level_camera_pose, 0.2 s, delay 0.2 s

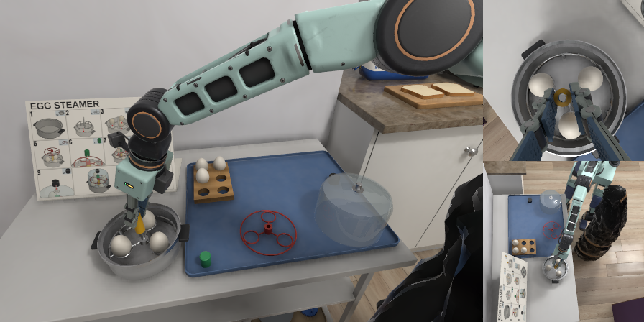R -239 424 397, -37 92 11, 29 0 96, 21. Base. Camera 544, 0 57 82, 100 0 0
R440606349463592511529500596021 B500500500

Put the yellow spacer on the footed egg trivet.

R440613349463592511529500596015
